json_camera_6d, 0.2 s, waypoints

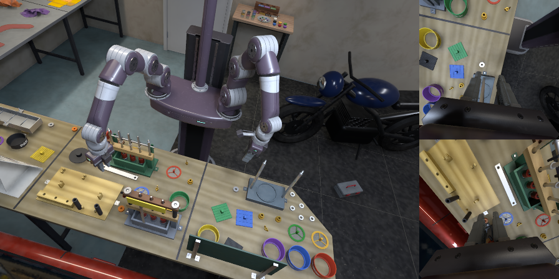R -444 111 1025, -18 60 78, 56 -59 58, 19. L 165 71 1092, -29 57 77, 24 -73 64, 36. Base. Camera 1132, 13 -63 -77
{"right": {"position": [-0.444, 0.111, 1.025], "rotation": [-0.809, -0.543, 0.225, 0.558, -0.591, 0.583], "gripper": 0.019}, "left": {"position": [0.165, 0.071, 1.092], "rotation": [-0.926, -0.369, -0.074, 0.241, -0.733, 0.636], "gripper": 0.036}, "base": [0.000, 0.000, 0.000]}

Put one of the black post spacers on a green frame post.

{"right": {"position": [-0.453, 0.159, 1.020], "rotation": [-0.749, -0.550, 0.369, 0.653, -0.519, 0.552], "gripper": 0.019}, "left": {"position": [0.165, 0.071, 1.092], "rotation": [-0.927, -0.369, -0.074, 0.241, -0.734, 0.635], "gripper": 0.036}, "base": [0.000, 0.000, 0.000]}
